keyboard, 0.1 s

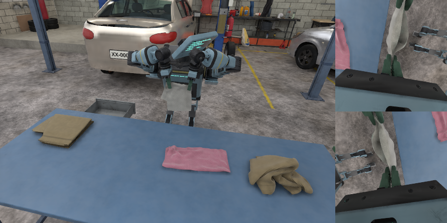R 25 519 1187, 22 97 -4, -20 1 -98, 5. L 147 519 1165, -13 99 3, 20 0 98, 4. Base. Camera 1588, 1 51 86, 100 -2 0

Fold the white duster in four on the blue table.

R> x5 L> x4
